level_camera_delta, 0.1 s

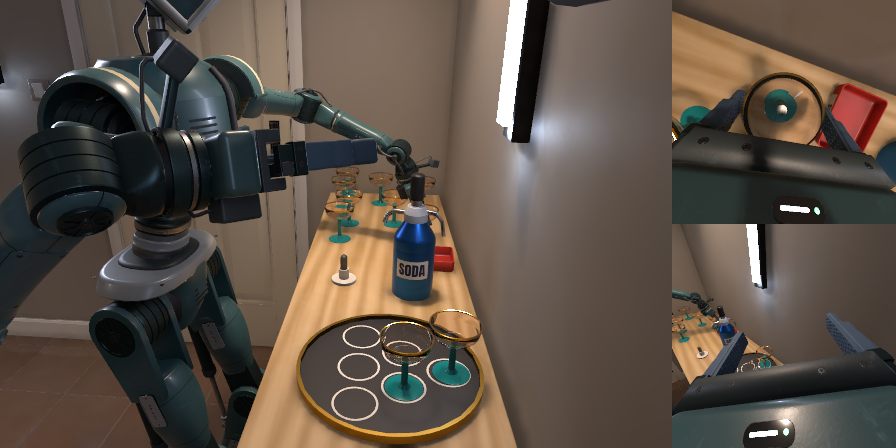R -13 108 436, 81 7 58, 57 -28 -77, 110. L 258 500 1312, 40 92 1, 0 1 -100, 102. Base. Camera 588, 0 37 93, 100 1 0

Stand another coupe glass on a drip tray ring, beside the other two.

R500500500 L502502501 B500500500
